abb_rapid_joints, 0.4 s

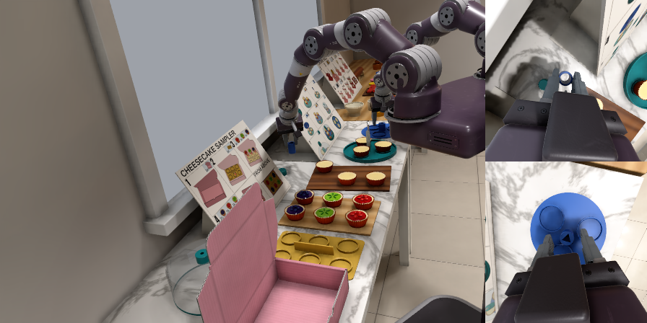R joints 10 65 38 35 -21 26 44, 616 -321 51, 27 -21 -94, -59 -81 1, 54. L joints 4 52 36 54 49 20 -77, 631 166 118, 41 -23 -88, -50 -87 0, 27. Torso joints 819. Base. Camera -563 995 686, 82 -42 -39, -51 -84 -17
T_ROB_R: MoveAbsJ [10.0,65.3,37.6,34.9,-21.0,25.8,43.8], vmax, fine, tool0;
T_ROB_R: g_MoveTo 54.4;
T_ROB_L: MoveAbsJ [3.5,52.2,35.8,54.3,48.7,20.1,-77.3], vmax, fine, tool0;
T_ROB_L: g_MoveTo 27.1;
Set_torso [819.4];
Set_base [0.0,0.0,0.0];

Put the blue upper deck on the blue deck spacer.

T_ROB_R: MoveAbsJ [10.0,70.5,35.6,31.8,-21.7,25.1,44.5], vmax, fine, tool0;
T_ROB_L: MoveAbsJ [-2.6,29.8,50.4,67.1,58.0,14.6,-82.0], vmax, fine, tool0;
T_ROB_L: g_MoveTo 14.8;
Set_base [0.0,-0.1,0.0];
